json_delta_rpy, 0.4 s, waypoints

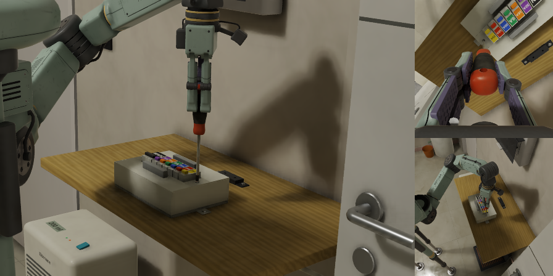R 544 -220 226, 0 -1 -100, 90 43 -1, 30. Base. Camera -564 -897 543, 82 49 -29, 52 -85 3

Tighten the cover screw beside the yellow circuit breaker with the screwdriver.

{"arm": {"position": {"x": 0.0, "y": 0.1, "z": 3.5}, "rotation": {"roll": 0.0, "pitch": 0.0, "yaw": 1.9}, "grip": 0.17}, "base": {"forward": -0.1, "left": 0.1, "turn_left": 0.0}}
